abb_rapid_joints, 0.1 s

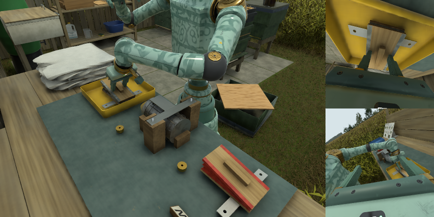R joints 55 36 -22 124 -96 77 -32, 402 -58 1236, 5 98 -21, 99 -8 -13, 110. L joints 69 43 -65 95 -120 86 124, 529 149 957, 11 -46 -88, 97 24 0, 45. Torso joints 341. Base. Camera 683 891 1397, -35 -71 -61, -90 44 0
T_ROB_R: MoveAbsJ [54.9,36.1,-21.7,123.6,-96.1,77.1,-32.5], vmax, fine, tool0;
T_ROB_R: g_MoveTo 110.0;
T_ROB_L: MoveAbsJ [69.3,42.7,-65.2,94.7,-120.1,85.8,124.3], vmax, fine, tool0;
T_ROB_L: g_MoveTo 45.3;
Set_torso [340.6];
Set_base [0.0,0.0,0.0];

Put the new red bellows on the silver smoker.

T_ROB_L: MoveAbsJ [70.9,42.8,-65.4,95.3,-120.1,87.6,124.6], vmax, fine, tool0;
Set_base [-0.1,0.0,0.0];
